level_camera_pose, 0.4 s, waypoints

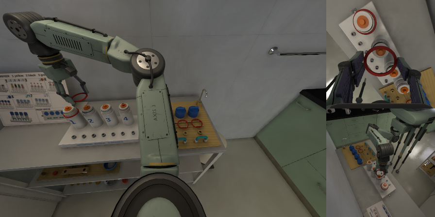R -384 302 390, 0 100 0, 43 0 90, 66. Base. Head -5 45. Camera 548, 0 71 71, 100 0 0
R404575347500600500543500590066 B500500500 E500500

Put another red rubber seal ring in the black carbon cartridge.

R404585347499600503542498591057
